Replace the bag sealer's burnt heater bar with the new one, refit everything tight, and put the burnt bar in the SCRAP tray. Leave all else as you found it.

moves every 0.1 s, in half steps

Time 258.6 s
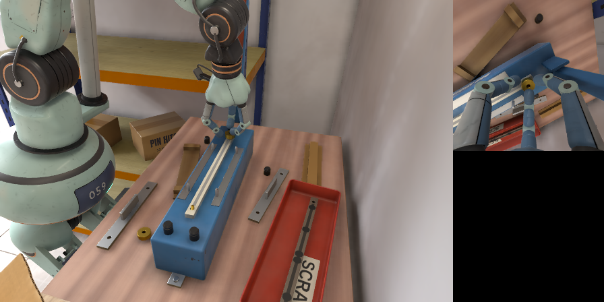C533 R504588405505598518596490527021t500476647i520507646m492506641e435470406

R502506499494396481500i501504500m476512508
R502508499494396481500t500501500m477511507
R502502499494398481500i498499500m499501501
R498498501494400481500i498499500m508496499
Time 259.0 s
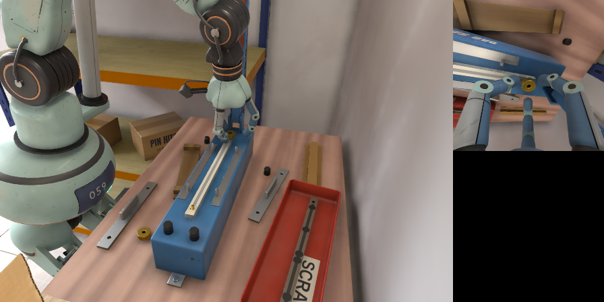C533 R504589405505598518547482586044t500475647i523514647m468517648e436471406

R498498501494400481500i499499500m510495498
R500500500494400481500
R500500500496398480500
R500500500496398480500
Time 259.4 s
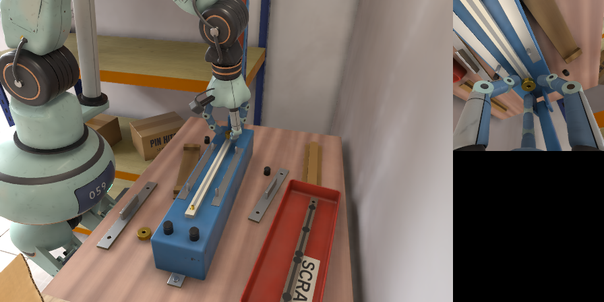C533 R504589405505598518473484595035t500475647i522513647m477513647e435470406

R500500500494400481500
R500500500494406483500
R500500500496442489500
R500500500499478496500
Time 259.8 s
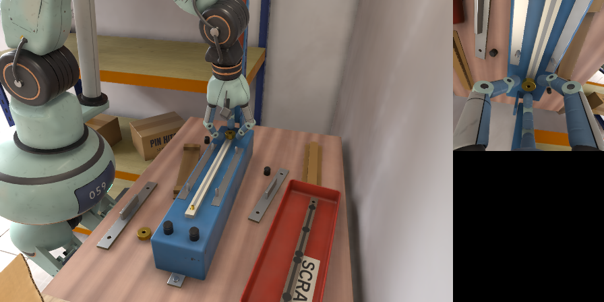C533 R504589405505598518415495553034t500475647i522513647m479511646e435470406

hold
Rm500502501
R500502500t500505500i496497500m504499501
R501504502494502502500
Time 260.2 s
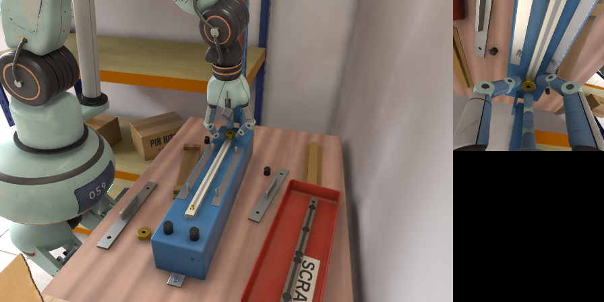C533 R504589405505598518414495551029t500478647i520512647m481511647e435471406

R501506502488502502500t500505500i496497500m505497500
Rt500505500i495498500m506497499
R500502500498506501500t500505500i495498500m501499499
R500500500502542506500t500499500i495497500
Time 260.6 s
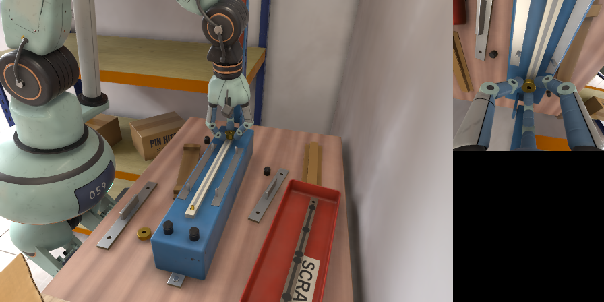C533 R504590405504599513418496557023t500482647i517509647m483510647e436471406

R500500500504580511500t500507497i491495496m511494495
R500500500504598513500t500513493i484492490m518489490
R500500500504602513500t500516492i481493488m521486488
R500500500505602515500t500513494i481496490m517485490
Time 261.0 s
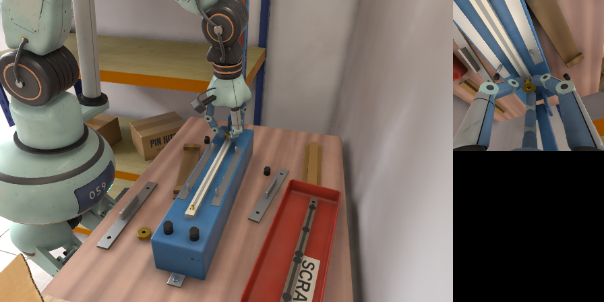C533 R504590405504599513477488597020t500483646i517504646m488514646e436471406

R500500500505602515500t500514493i479498490m515482489
R502500499504602513500t500516492i477498489m515478487
R503500501504602513500t500517491i475499488m515474486
R503504501505602515500t500519490i474502488m512472487
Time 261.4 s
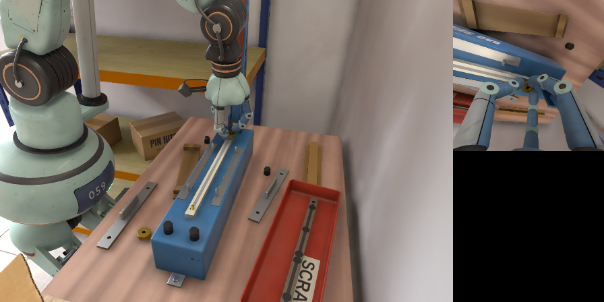C533 R504589405504599513543486589016t500484646i514500643m492516645e435470406

R506506498503604516500i477504490m511470486
R506506498502604514500t500518491i479497489m515478487
R507504496502602514500
R507504496504604513500
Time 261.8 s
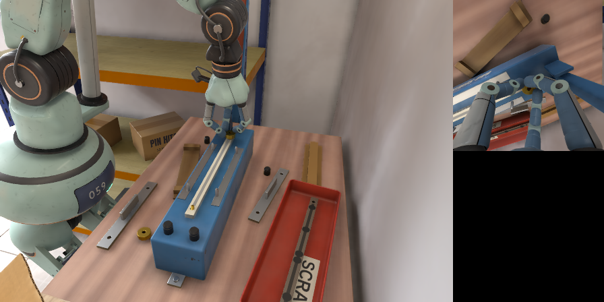C533 R503589406504599513594492534015t500485645i512494641m500518642e435470407

R507502496504596511500
R504502494502560508500t500516491i484504492m505478491
R506500494501520502500
Rt500518491i484505494m503478493
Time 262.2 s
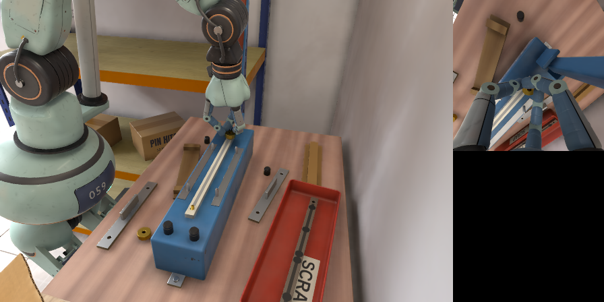C533 R504590406504599513599498489014t500485645i509491639m507516639e436471406

hold
Ri485503494m503480493
R504496494504500499500t500511494i490506497m498484496
R504494492509494495500t500499499i502513504m485491504
R504494492504458488500t500491501i512518507m475497507
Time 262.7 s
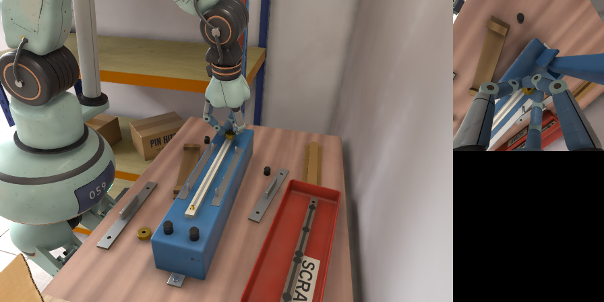C533 R504589406504598517599498490015t500484645i510491640m506516639e436471406

R504496494498420482500t500490501i514521507m471499507
R503500495496402480500t500491501i512518504m471501507
R501504497494398481500t500497500i505508501m473504507
R500506500494398481500i500503500m475505507
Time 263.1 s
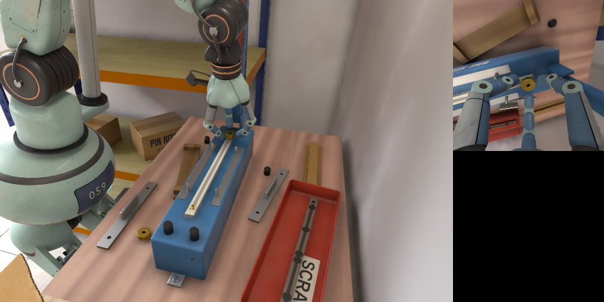C533 R504589405506598518578484561038t500474646i522513646m475514647e435470406

R500504500494398481500m492500502
R500500500494398481500t500501500i499500500m505498499
R500500500494398481500m508498499
R500500500494398481500i500499500m506499499
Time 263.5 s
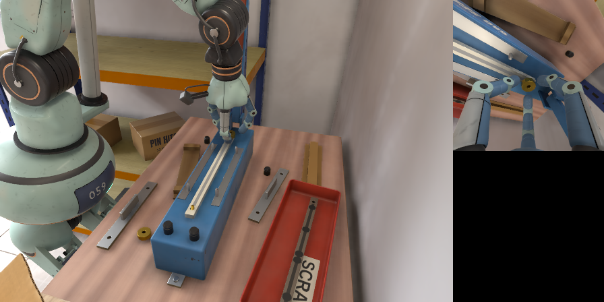C533 R504589405506598518511481598036t500475646i522513646m476513647e435471406

R500500500494400481500
R500500500494398481500
R500500500494398481500
R500500500494400481500
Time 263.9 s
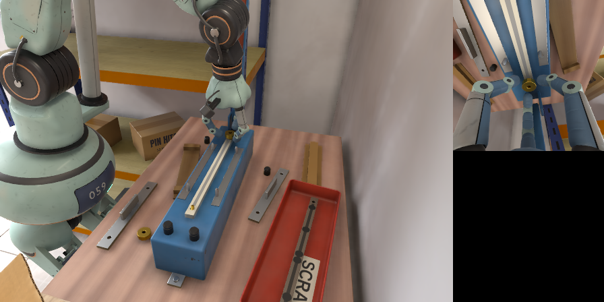C533 R504589405505598518438489578034t500475646i522512646m479511646e435471406

R499500503494408483500
R498500501496442489500
R500500500
R498500501500496500500m500503501
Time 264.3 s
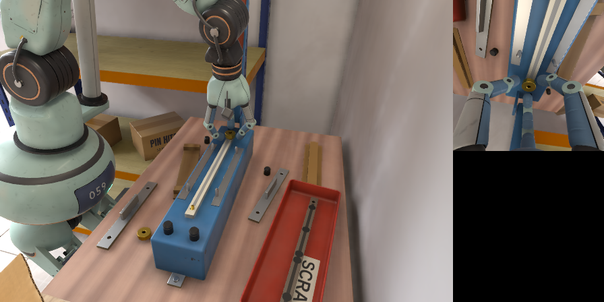C533 R504589405505598518415495552034t500475646i522512646m479511646e435470406

hold
hold
R501504502494500502500t500504500i496498500m504499501
R501506502488500502500
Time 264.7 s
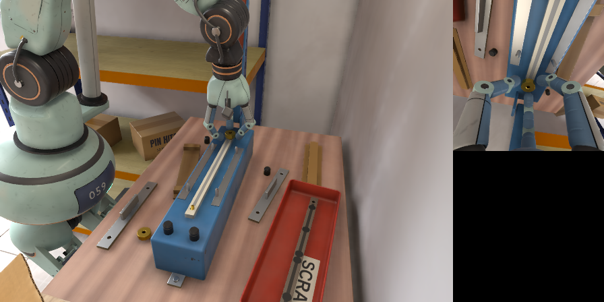C533 R504589405504599515414496552030t500477646i520512646m481511647e436471406

Rt500504500i496498500m504498500
R500502500498508501500t500504500i496498500m505497499
R500500500502542506500t500504500i496498500m501499499
R502500499504580511500t500504500i496498500
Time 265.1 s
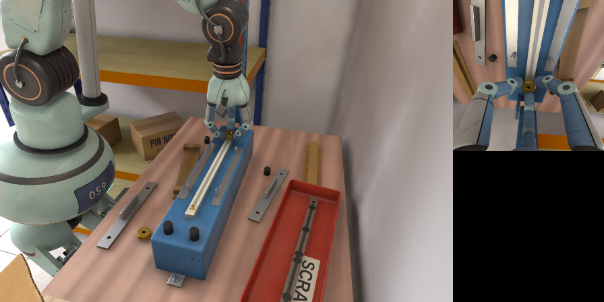C533 R504590405504599513428494569023t500481647i517509647m483511647e436471406

R502500499504598513500t500501499i499499499m502498499
R500500500504602513500t500507496i489495494m512492494
R500500500505602515500t500514493i480490488m520487488
R500500500505602515500t500518491i475488485m524484484
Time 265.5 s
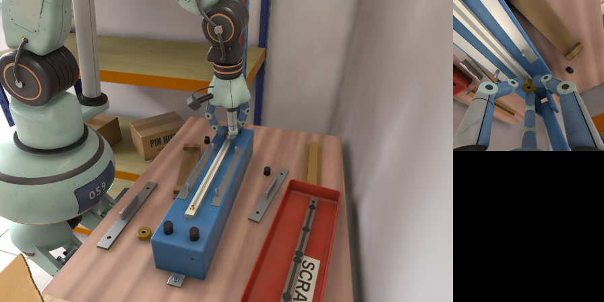C533 R504590405504599513496487599020t500483645i517505646m486513646e436471406

R500500500504602513500t500515493i478493488m519483487
R500500500504602513500t500511495i480500492m513483491
R500500500505602515500t500512494i477504491m511481491
R502502499503604516500t500514493i475503489m512478489
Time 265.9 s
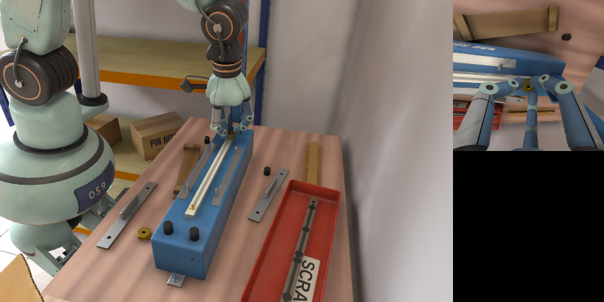C533 R504589405504599513566487574017t500483645i514502644m491515645e435470406

R504506499503602516500t500516492i478501490m512476488
R504506499504604513500i480494489m516480487
R504508494504602513500t500516492i480494489m515479487
R504506494504596513500i479497489m512477488
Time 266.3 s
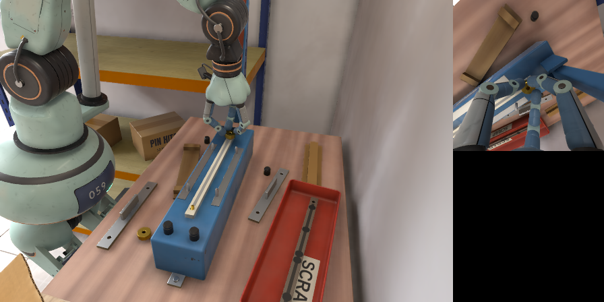C533 R504589406504599514600495507015t500485644i514498643m498518643e435470407

R504506494501560508500i479500489m509476489
R504506492499522503500i479503490m505474490
hold
Rt500513494i478505490m503473491
R504504492499500498500t500510496i484500492m504480493
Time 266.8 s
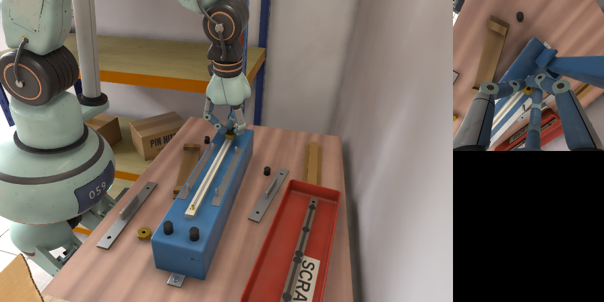C533 R504589406503599513599498488014t500487643i513496642m500518642e436471407

R504502492505500496500t500503499i495501498m502495498
R503500491509492495500t500499500i501501500m499501500
R504500492505456490500t500497500i503502500m497502500
R505500496499420484500t500496500i503503500m494503501
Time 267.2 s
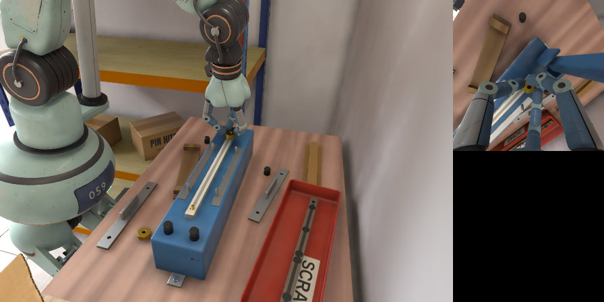C533 R504589405505598518600495501018t500484644i516497643m500519642e435471406

R503502497495402478500t500492501i507508502m486500503
R501502497493396479500t500490502i506513503m485498504
R500500500494398481500i504511503m488497503
R499500503494398481500t500499501i501508502m491495502
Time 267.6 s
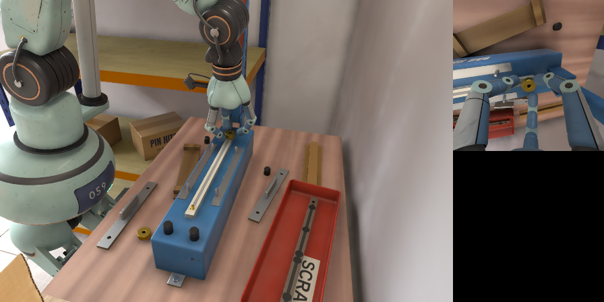C533 R504589405505598518570483569033t500473646i521508646m485517646e435471406

R500500500494400481500
R500500500494398481500m496497500
R500500500494400481500m498499500
R500500500494398481500
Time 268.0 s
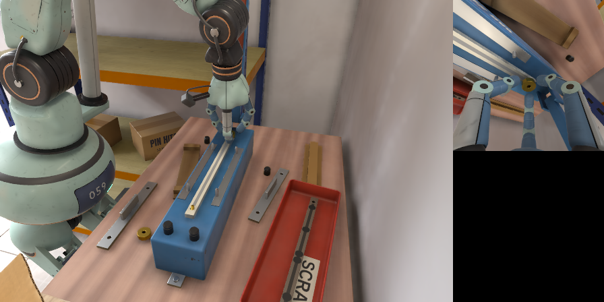C533 R504589405506598518510482598033t500475646i521512646m479513646e435470406

R500500500494400481500
R500500500494398481500
R498500501494398481500
R499500503494406483500m498501501
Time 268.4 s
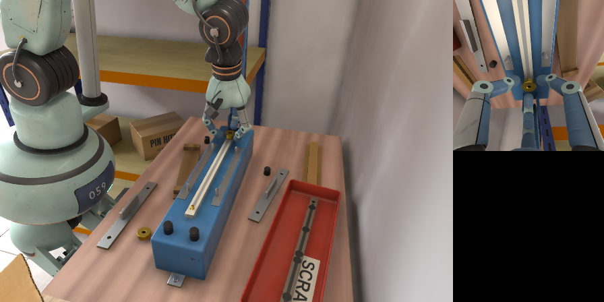C533 R504589405506598518430491571033t500475646i521512646m479512646e435470406

R500500500497442490500
hold
R500500500500496500500
Rm499503500
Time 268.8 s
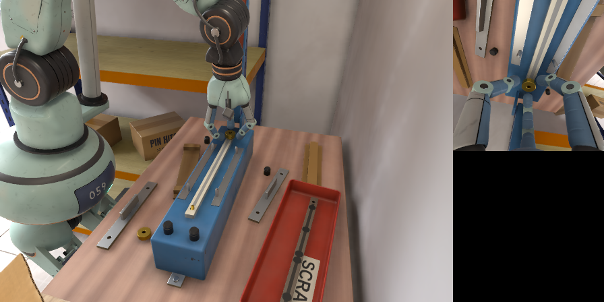C533 R504589405505598518414495551033t500475646i521512646m479511646e436471406

hold
Rt500504500i496498500m504500500
R499504503494502500500
R499506503490500501500t500504500i496498500m503498500
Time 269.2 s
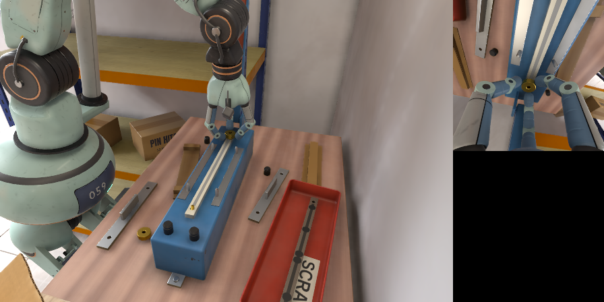C533 R504589405505599515414496551026t500479646i518510647m482511646e436471406

R501504502492500502500t500504500i496498500m503497500
R500502500497508503500t500504500i496498500m503497500
R500500500502542506500t500504500i498499500m499500500
R500500500503580510500t500503498i494497497m505497497
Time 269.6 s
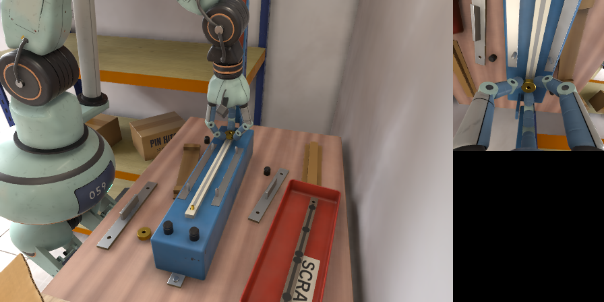C533 R504590405504599513422495562023t500481647i517509647m483510647e436471406

R500500500504598513500t500510495i485492492m515491492
R500500500505604515500t500516491i477489486m522486486
R500500500504604513500t500517491i475490485m523484485
R500500500504602513500t500511495i480496491m513486492
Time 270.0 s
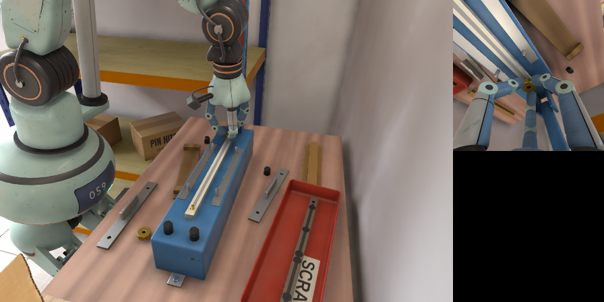C533 R504589405505599513496487599018t500483645i517503646m489513644e435470406

R500502500505602515500t500512494i477498489m510484493
R503504501505602515500t500514493i476500488m511480490
R504506501502602514500t500516492i476501489m512476488
R506506498502602514500i480496488m516481487
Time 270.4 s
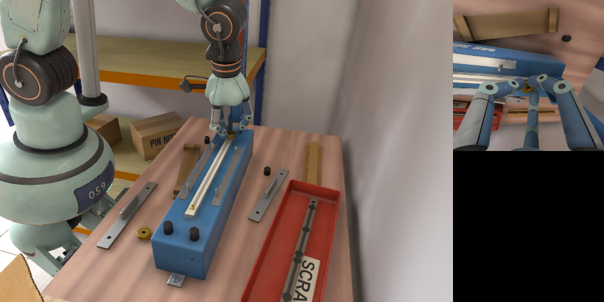C533 R503589405504599513566488574016t500485644i513498643m493517644e435470407

R506506498504604513500
R508506498504604513500i480499489
R507504496504604513500
R507502496504596511500i481502491m506478491
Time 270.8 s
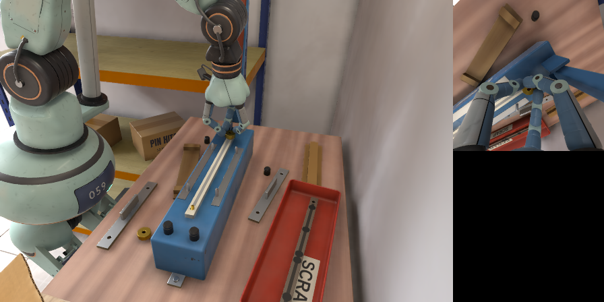C533 R503590406504599513599494515015t500486644i511492640m502518640e435470406

R507500496502560508500t500515493i482503492m505478492
hold
R504500494500504500500
hold
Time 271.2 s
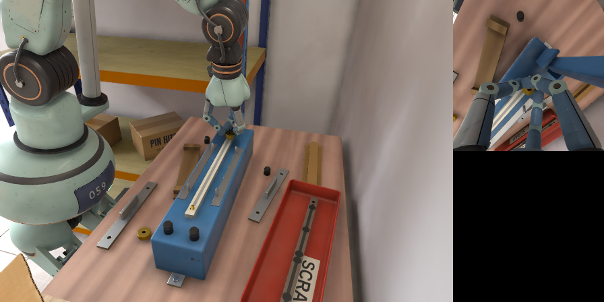C533 R504590406503599513599498488015t500485645i509491639m505517639e436471406

Rt500517492i483505494m502479494
Rt500516492i484503494m503481494
R504498494505500496500t500510495i490506497m498484497
R504496492509500495500t500499499i502513503m486491503
Rt500491502i512519507m476497507
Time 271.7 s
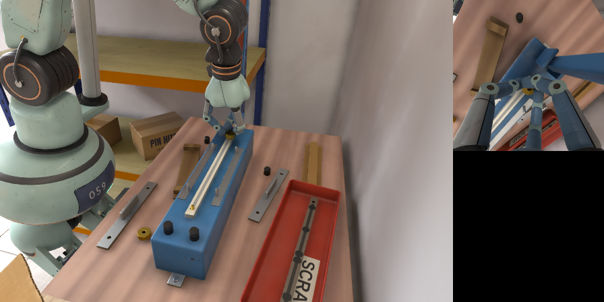C533 R504589406505598517599497488016t500484645i510491640m505517639e435471406

R504496494t500490502i514521507m473498508
Rt500491501i512519505m474498506
R499502498502498499500t500497500i506510502m482499503
Ri501503501m495498501
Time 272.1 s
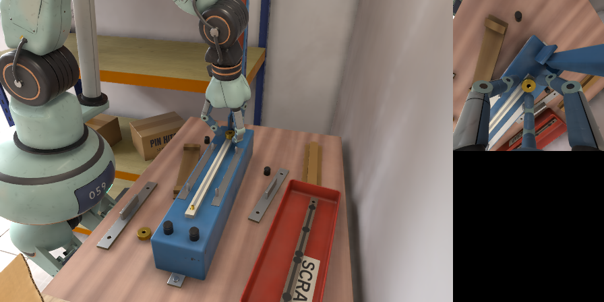C533 R504589405506598518599497488038t500474647i522513647m475514647e435470406

R501500502500500500500t500501500i500501500m502498500
Rt500501500m505499499
hold
hold
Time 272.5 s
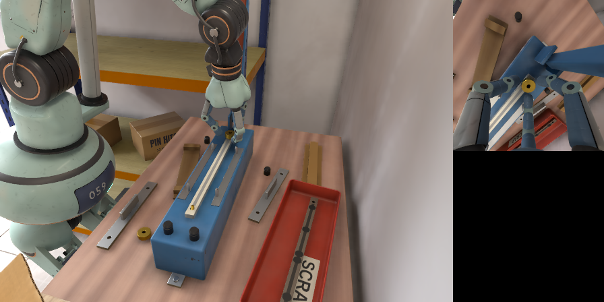C533 R504589405506598518599496488035t500475647i521513646m478513647e435470406

hold
R500500500499492498500i502500501
R500500500498456492500
R500500500495416485500
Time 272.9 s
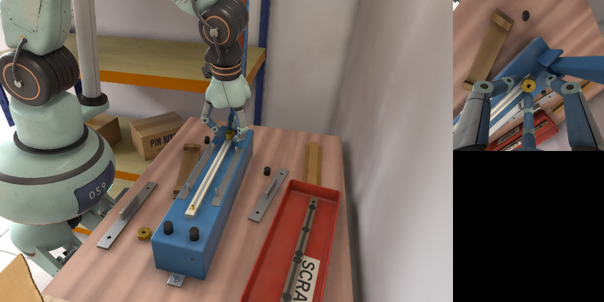C533 R504589405505598518599492511034t500475647i521513647m478513647e435470406

R501502502494398481500i503500500
R500500500493394479500i501500500
R498500501494394481500i501499500
R498500501494400481500
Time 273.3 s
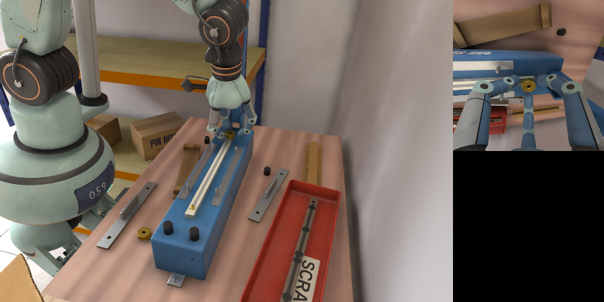C533 R504589405505598518560482578035t500475647i522513647m478513647e435470406

R500500500496438489500
R500500500499478496500
hold
hold
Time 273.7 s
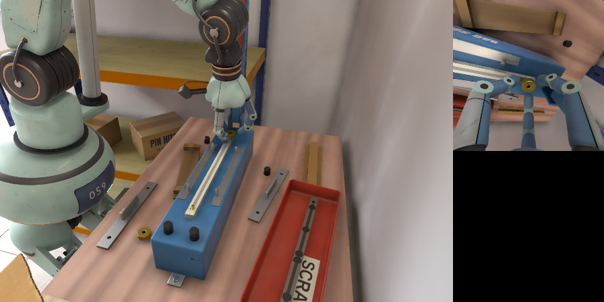C533 R504589405505598518544481588035t500475647i522512647m478513647e435470406

R500502500494500502500t500505500i495497500m504497500
R501504502489500504500
Rt500505500i495497500m504497500
Rt500505500i495497500m504498500
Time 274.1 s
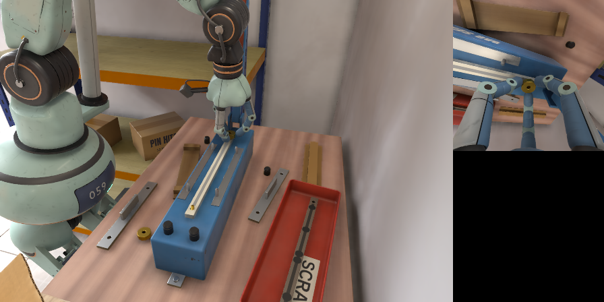C533 R504590405504599513544487589025t500480647i517510647m482510647e436471406

Rt500505500i495497500m504498500
R500500500500502500500t500501500i498499499m501500500
R502502499501518502500t500507496i489494494m510494495
R502502499501534504500t500514492i480489488m518489489
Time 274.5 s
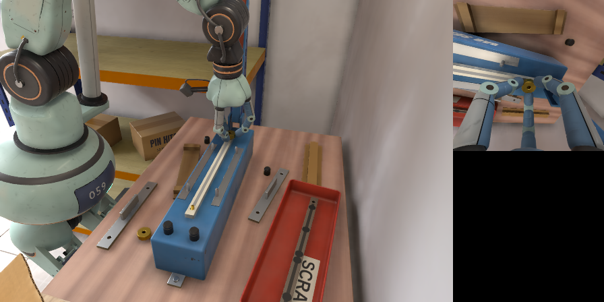C533 R504590405504599513552487584021t500482646i516509647m484510646e436471406

R500500500502544506500t500519489i475486483m523486484
R500500500502548506500t500518491m522486486
R500498500502544506500i474489484m520484486
R500498500502536506500i472491484m518483487
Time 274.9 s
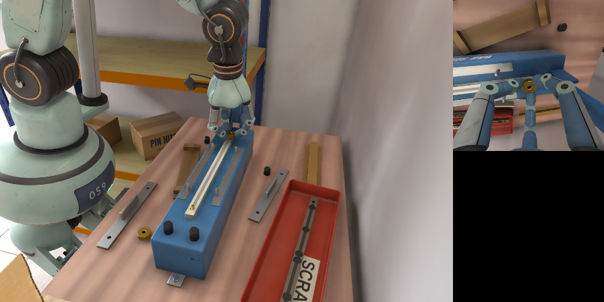C533 R504590405504599513577489563020t500483646i518505646m488513645e436471406

R500498500501522504500m517481487
Ri471494484m516479487
hold
Ri473496485m517478485
R501500497500504500500
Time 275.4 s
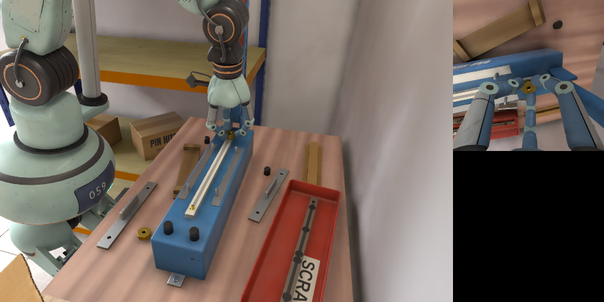C533 R504590405504599513581490558019t500483646i516504646m487513646e436471406

R501500497501516502500i472497485m516476485
R501500497501530504500
R501500497501532504500i471499485m516475485
R501500497501526502500m515473485
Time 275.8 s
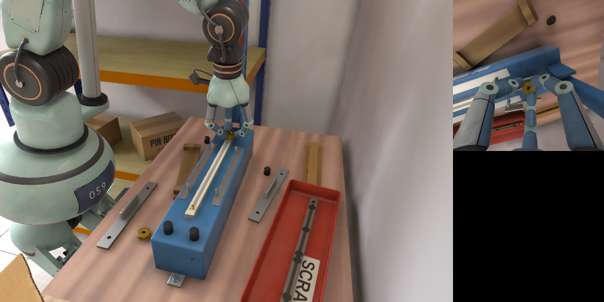C533 R504590406504599513590491543019t500483646i516503646m487514646e436471406

R503500497501516502500t501517491i471501485m514472484
hold
R501500496t501518491i471503486m514471484
Rt501517491i470503485m519478484
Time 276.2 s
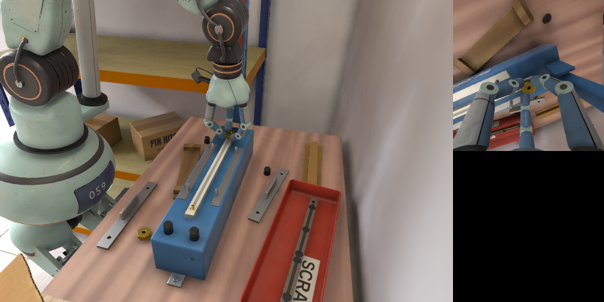C533 R503590405503599513593492537017t500486645i515505646m482495643e436471406

Rt501511495i477497489m515496493
R513498494505500496500t500501499i494497497m497507504
R512500492509500495500t500495501i505499502m490511507
Rt500494501i507501502m489513507
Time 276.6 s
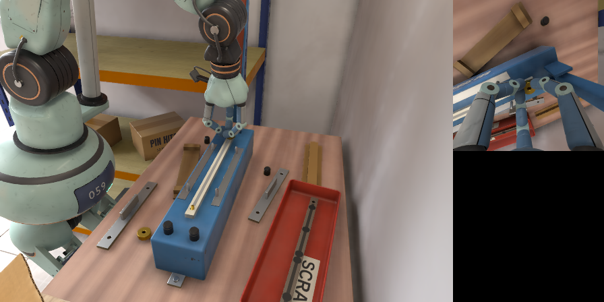C533 R503589405505598517593489536015t500485645i513505645m486491640e435470406

R505502496502500499500t500494501i508501501m489512505
Rt500493501i509506501m490510503
R500502500t500493501i508507501m498510502
R500498500t500497501i503505501m502509502
